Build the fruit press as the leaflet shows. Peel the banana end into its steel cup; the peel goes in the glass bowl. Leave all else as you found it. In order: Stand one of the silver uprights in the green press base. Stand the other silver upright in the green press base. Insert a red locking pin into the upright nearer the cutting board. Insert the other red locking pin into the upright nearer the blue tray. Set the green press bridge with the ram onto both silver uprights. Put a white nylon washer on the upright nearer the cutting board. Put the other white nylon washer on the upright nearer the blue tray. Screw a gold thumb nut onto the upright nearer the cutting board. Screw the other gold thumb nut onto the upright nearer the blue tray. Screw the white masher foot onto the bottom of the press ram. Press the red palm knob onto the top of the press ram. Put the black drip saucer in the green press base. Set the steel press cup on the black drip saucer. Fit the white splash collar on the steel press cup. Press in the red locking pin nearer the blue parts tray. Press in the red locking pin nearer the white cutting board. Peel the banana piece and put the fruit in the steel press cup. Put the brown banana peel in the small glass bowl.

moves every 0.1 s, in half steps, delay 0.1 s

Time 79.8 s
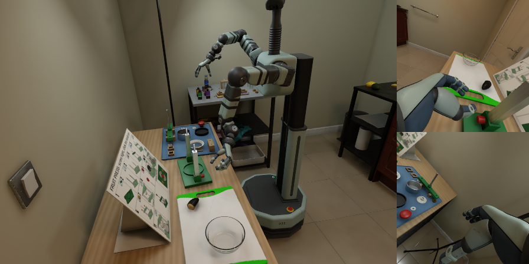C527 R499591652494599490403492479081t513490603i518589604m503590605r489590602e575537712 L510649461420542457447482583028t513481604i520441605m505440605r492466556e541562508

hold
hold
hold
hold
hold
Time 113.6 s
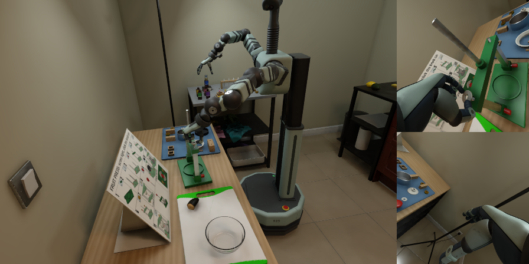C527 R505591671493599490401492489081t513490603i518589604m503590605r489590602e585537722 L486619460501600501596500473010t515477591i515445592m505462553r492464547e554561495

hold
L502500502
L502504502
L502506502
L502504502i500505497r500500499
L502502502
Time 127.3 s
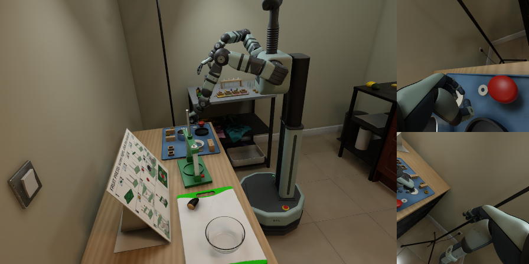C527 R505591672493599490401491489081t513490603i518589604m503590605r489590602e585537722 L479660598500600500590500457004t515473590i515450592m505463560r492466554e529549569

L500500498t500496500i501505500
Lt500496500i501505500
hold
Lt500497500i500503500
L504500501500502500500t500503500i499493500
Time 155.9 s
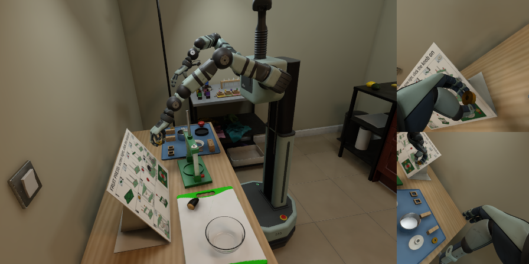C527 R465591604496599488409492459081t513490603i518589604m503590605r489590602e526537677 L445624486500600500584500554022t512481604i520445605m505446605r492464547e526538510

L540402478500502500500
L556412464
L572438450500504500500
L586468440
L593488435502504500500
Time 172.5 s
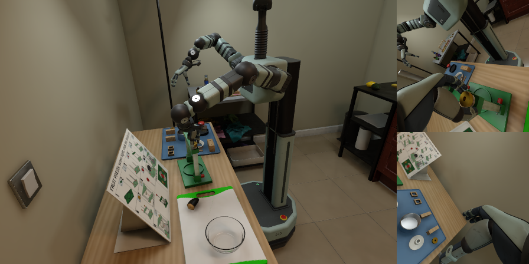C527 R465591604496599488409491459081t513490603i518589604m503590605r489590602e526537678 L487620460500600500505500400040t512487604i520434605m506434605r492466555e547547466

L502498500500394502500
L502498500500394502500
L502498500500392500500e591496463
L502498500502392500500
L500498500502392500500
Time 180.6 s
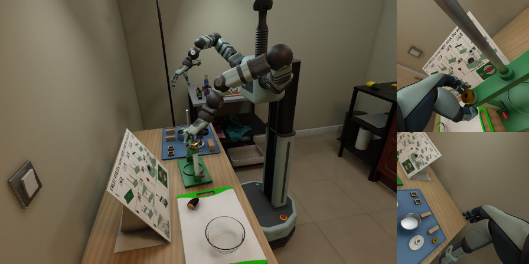C527 R465591604496599488409491459081t513490603i518589604m503590605r489590602e526537677 L487620460500600499587501549038t513486605i520436606m505435605r492467556e568536461

L500498502502502500500t500495500i500506500m500506500
L502498500500504500500t500496500i500506500m500506500
L502498500500508500500t500496500i500506500m500505500
L502498500500518500500t500501500i500502500m500506500
L504498501500550500500t500501500m500506500
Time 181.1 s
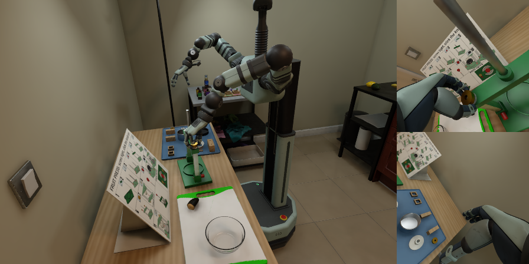C527 R465591604496599488409492459081t513490603i518589604m503590605r489590602e526537677 L487620460500600500590500544025t513481605i521443606m505443606r492467556e570537460

L504498501500586500500t500498499i499503499m500501499
L504498499500604502500t500491499i499506499m500501499r500500499
L502498498500604502500t501487497i499508498m500501498r500500497
L502498500500582502500t500490498i499507498m500502499
L501498504498554502500t500490498i499508498m500503499
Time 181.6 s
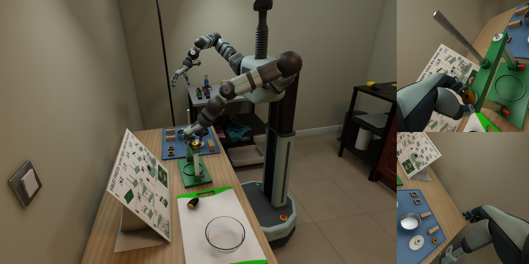C527 R465591604496599488409491459081t513490603i518589604m503590605r489590602e526537677 L487620460500600501595500470023t513480604i520443606m505446605r492467554e573542456

L503498505498538502500t500490498i499509498m500504499r500500498
L504498503500536500500r500500498
L504498501500536500500t500489498r500500498
L502498500500540500500m500503499r500500498
L502498502500564500500
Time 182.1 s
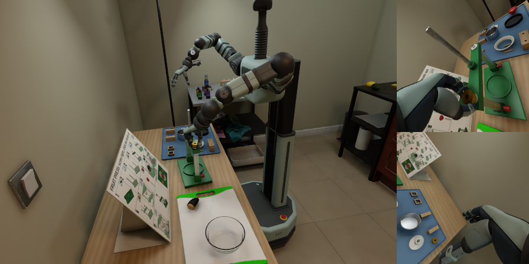C527 R465591604496599488409491459081t513490603i518589604m503590605r489590602e526537677 L487620460500600500579500438022t513480605i521443606m505447605r492467551e568542458

L504498503500590500500r500500498
L504498503498604500500
L504498503498606500500
L504498503500608500500r500499499
L506498503500608500500
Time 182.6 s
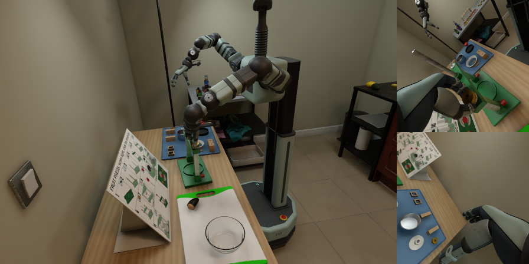C527 R465591604496599488409492459081t513490603i518589604m503590605r489590602e526537677 L486620460500600500507500400022t513480605i521443606m505446605r492466549e545549467

L506500501498606500500t500488497
L506500501498606500500r500499499e433552553
L506498501498606500500
L504498501500606498500t502488497i498510497m500505498
L504500499498608500500t502487497r499499499
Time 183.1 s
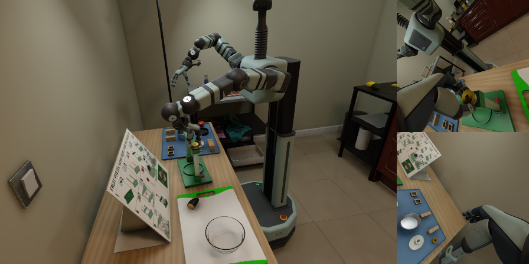C527 R465591604496599488409492459081t513490603i518589604m503590605r489590602e526537678 L487620461500600500422500437022t512480604i521443606m505446605r492465547e530560480

L504500499498606500500e473496544
L504498499498608500500t502486496i499510497
L504498499500600500500
L504498499500564500500
hold
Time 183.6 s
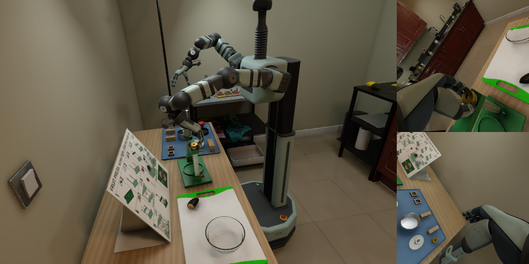C527 R465591604496599488409491459081t513490603i518589604m503590605r489590602e526537677 L487620461500600500403500524022t512480604i520444606m505446605r491464546e525557490

hold
hold
Lt501489498i499508498m500504499
L504498499500498500500t500496500i500502500m500501500
Lt500501500i500499500m500499500
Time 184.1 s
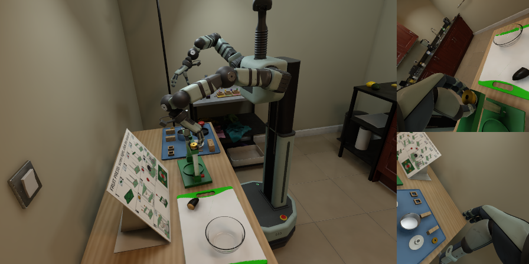C527 R465591604496599488409492459081t513490603i518589604m503590605r489590602e526537677 L487620460500600500404500527023t512481605i520444606m505446605r491464546e525557490

L504498499500496500500
L506500499500492500500i500499500m500499500
L508500499500482500500t501500500i500499500m500499500
L506500499502450500500t501502500i500497500m500497500
L504498499502414502500t501506500i500492500m500491500r500501503
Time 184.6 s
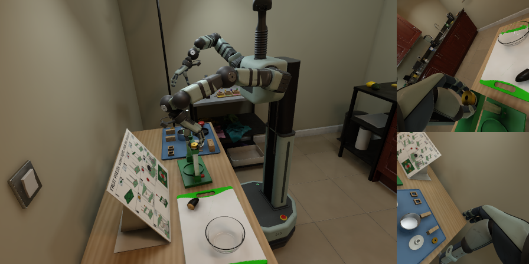C527 R465591604496599488409491459081t513490603i518589604m503590605r489590602e526537677 L487620460500600501400500502029t512483605i520441606m505443605r491464546e526557488

L506500501502396502500t501508499i500492499m500490500r500501504
L506500501500392500500t500505499r500501504
L504498501500392500500t500501500m500497500r501501505
L504498501502392500500t500498500i499500500r501501504
L504498503502394500500r500501504
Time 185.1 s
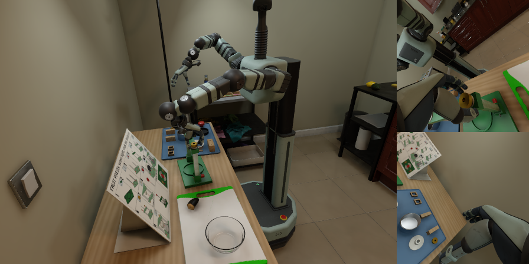C527 R465591604496599488409492459081t513490603i518589604m503590605r489590602e526537677 L487620460500600501434500425041t513488604i520434605m505434605r492466553e533557477

L504498503500392500500
L504498501500392500500
L504498501500394500500
L502498500500394500500
L500498500500394502500
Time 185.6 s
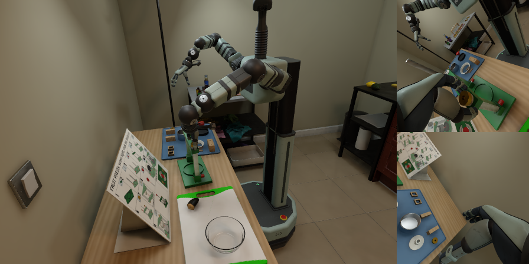C527 R465591604496599488409492459081t513490603i518589604m503590605r489590602e526537678 L487620460501600500525500403040t513487604i519434605m505434605r491466555e552545464

L502498500500392502500
L502498502502392500500e591496461
L502498502502392500500
L500500500500394500500
L500500500500392500500
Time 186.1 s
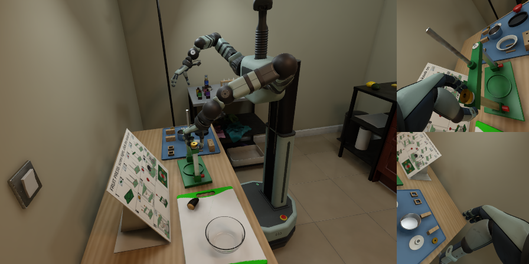C527 R465591604496599488409492459081t513490603i518589604m503590605r489590602e526536677 L488620460501600501594500465040t513487604i519434605m505434605r491466555e574543456

L500498500500392500500
L500498500500392500500
L500498500500400500500
L500498502500436500500
L500498502500472502500
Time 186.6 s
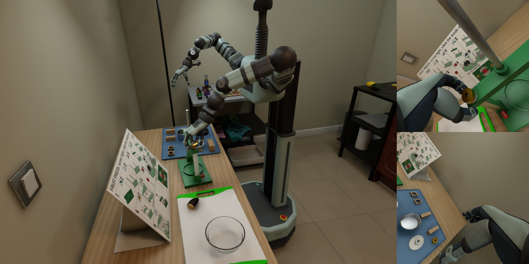C527 R465591604496599488409492459081t513490603i518589604m503590605r489590602e526536677 L487620460500600501588500548040t513487604i519434605m505434605r491466555e569536461

hold
L504500499500500500500
Lt500498500i500502500m500501500
L499500504t500495500i500505500m500505500
L497500508500502498500
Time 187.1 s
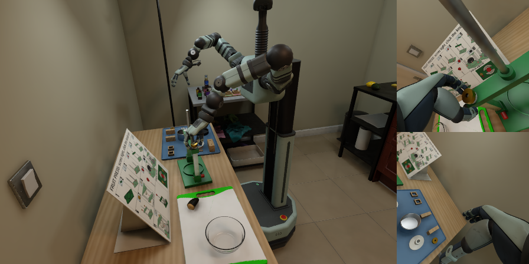C527 R465591604496599488409491459081t513490603i518589604m503590605r489590602e526536677 L487620460500600500587500549034t513485604i519438605m505437605r491466555e568536461

L497500506i500505500m500505500
L500498502498504500500t500497500i500505500m500505500
L502498500498508502500t500497500i500505500m500504500
L504498499500518500500t500497500i500505500m500505500e516514486
L504498499500552500500t500501500i501500500m500505500
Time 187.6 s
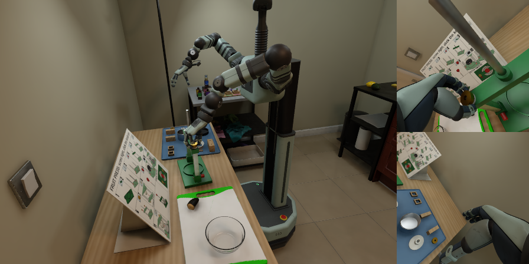C527 R465591604496599488409492459081t513490603i518589604m503590605r489590602e526537677 L487620461501600500592499539026t513482604i520443606m505444605r491466555e569537461

L502498500500586500500i500501500m501500500
L502498500500604500500t500494499i500503499m500500499
L502498500500608502500t501488498i499506499m500502499r500500498
L502498502500610502500t501486497i499507498m500506498
L502500502500608500500i499509498r500500497
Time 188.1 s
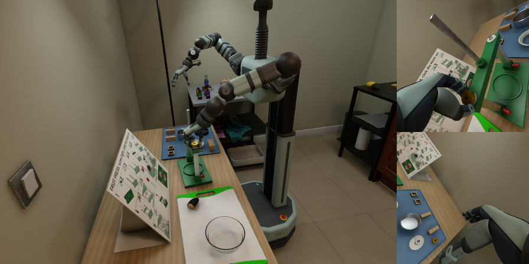C527 R465591604496599488409491459081t513490603i518589604m503590605r489590602e526537677 L487620460500600500591500459023t513479604i520443606m505445605r491466554e572543457

L503500505500610500500t500488497i499510497m500506498
L503498505500610500500r500500498
L506498503500608500500r500500498
L506498503500608500500r500500498
L506498503500608500500t499492498i499507498m500503499r500499498
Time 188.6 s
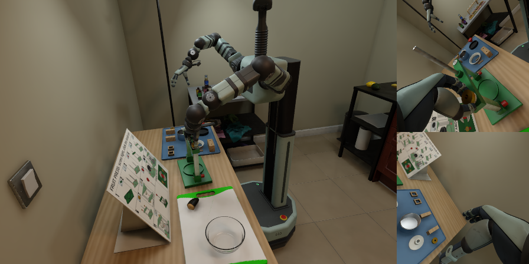C527 R465591604496599488409492459081t513490603i518589604m503590605r489590602e526537677 L486621460500600500517500402022t513480604i520444605m505446605r491466551e550546465

L506500503498608498500r500499498
L506500503498608498500r500499498
L504498503500606500500t500489498r500499498e433552555
L504498501500608500500t501487497i499508498m500504498
L506498501500602498500t501489498i499507499m500503499r500499499
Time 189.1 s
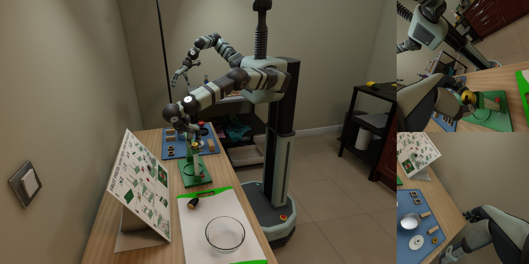C527 R465591604496599488409492459081t513490603i518589604m503590605r489590602e526537677 L486621461500600500422500437023t513480604i520444605m505446604r491465547e531558478

L506498501498578498500t500491498i499506499
L506498499500552500500
L506498499500538500500
L504500499500536500500i500507498
L504500499500534500500
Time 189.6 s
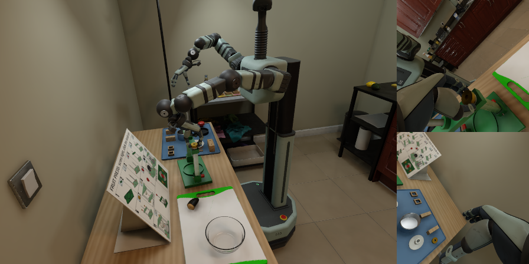C527 R465591604496599488409491459081t513490603i518589604m503590605r489590602e526537678 L487621461501600500402501478023t513480604i520444606m505445605r491464547e527559484

L504500499500540500500
L504500499500564500500t500489498i499507498
L502500498500582500500t501488497i499508498m500505498
L504498501500560500500t501486497
L506498501500526500500
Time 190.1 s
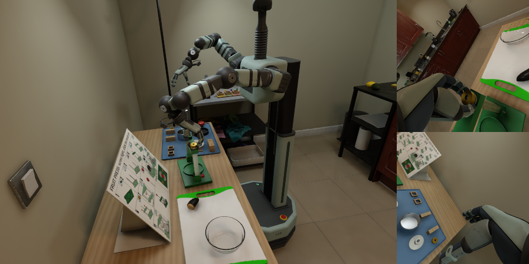C527 R465591604496599488409491459081t513490603i518589604m503590605r489590602e526537677 L486621461501600500403501526022t513480604i520444605m506446604r491464547e524557490

Lt501488498i499507498m499504499
Lt501491498i499506498m499503499
L504500499t500493499i499505499m500502500
Lt500497500i500502500m501501500
L504500499500498500500t500500499i500499500m501500500
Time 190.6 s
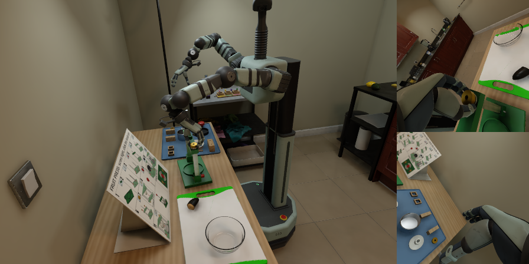C527 R465591604496599488409491459081t513490603i518589604m503590605r489590602e526537677 L487620461501600500404500528024t513481605i520444606m505446605r491464547e524557490

Lt500500499m500499500
L502500498500496500500i500499500
L502500498500492500500t501500500i500499500m500498499
L502500498500482500500t501502500i500497500m500497499
L504500499500450500500t501507501i500492500m500491500r500501502
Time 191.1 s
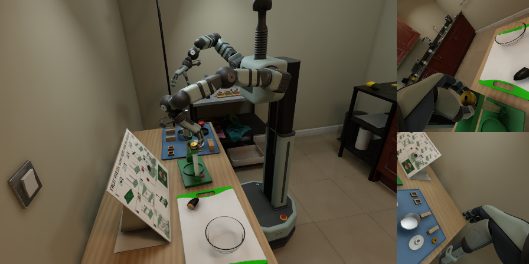C527 R465591604496599488409491459081t513490603i518589604m503590605r489590602e526537677 L486621461501600500402501517029t513483604i520441606m505442604r491464547e525558489

L504500501502416502500t500507501i500492500m500489501r500502505
L506498501502396502500t500504501m500493501r500502505
L506498501502392502500t500499500m500498500r500501505
L506498501500390500500t500498500r500500504
L504498503500392500500
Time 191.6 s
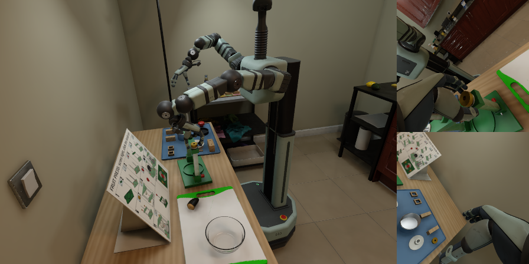C527 R465591604496599488409492459081t513490603i518589604m503590605r489590602e526537678 L486621460500600501421500439041t513487605i520434606m505434605r491466554e530559479

L504498503500394500500
L502498500500394502500
L502498500500392502500
L504498501502394502500
L504498501502394500500
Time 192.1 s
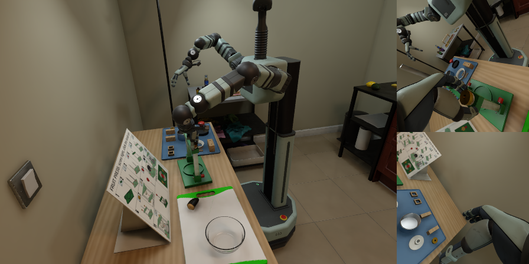C527 R465591604496599488409492459081t513490603i518589604m503590605r489590602e526537678 L486621460500600500506500400040t513487605i520434606m505434605r491466555e547548466

L502498500500394500500
L500498502500392500500e594486456
L500498502500392502500
L502498500500394502500
L502498500500392500500
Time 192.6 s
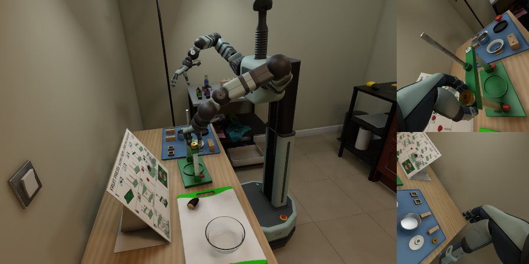C527 R465591604496599488409492459081t513490603i518589604m503590605r489590602e526537677 L487621461500600500590500456040t513487605i520434606m505434605r491466555e571544456

L500498500502392500500
L500500500500392500500
L500500500500392500500
L500498500500400502500e451468531
L500498502500436502500
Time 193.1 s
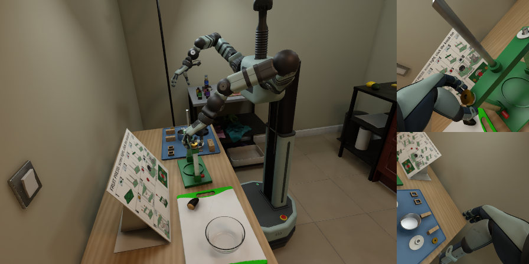C527 R465591604496599488409492459081t513490603i518589604m503590605r489590602e526537677 L487621460500600500590500544040t513487605i520434606m505434605r491466555e570539459

L500498502500474502500
hold
hold
hold
hold
